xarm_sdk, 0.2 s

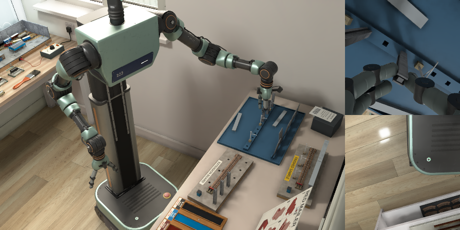R 99 -240 670, 0 0 -100, -1 100 0, 126, tips 0 -75 146, 12 74 147, -12 74 147. L 477 522 881, 0 1 -100, 73 -69 -1, 8, tips 0 9 144, 12 -13 145, -12 -19 147. Base. Camera 1321 -831 2139, -58 51 -64, 68 73 -4
right.set_servo_cartesian([98.8, -240.3, 670.0, -179.8, -0.2, -179.5])
right.set_gripper_position(850)
right.move_thumb(0.0, -74.9, 145.6)
right.move_index(11.5, 73.7, 146.7)
right.move_middle(-11.5, 73.7, 146.7)
left.set_servo_cartesian([476.8, 522.1, 881.4, -179.5, -0.5, 46.7])
left.set_gripper_position(53)
left.move_thumb(0.0, 9.1, 144.3)
left.move_index(11.5, -12.6, 145.3)
left.move_middle(-11.5, -19.2, 146.7)
base.move(0.0, 0.0, 0.0)

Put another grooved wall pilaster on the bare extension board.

right.set_servo_cartesian([98.8, -240.4, 670.0, -179.8, -0.2, -179.5])
left.set_servo_cartesian([477.1, 522.3, 899.7, -179.5, -0.5, 46.7])
left.set_gripper_position(0)
left.move_thumb(0.0, 5.0, 142.5)
left.move_index(11.5, -5.3, 142.8)
left.move_middle(-11.5, -19.3, 146.7)
base.move(0.0, 0.1, 0.0)
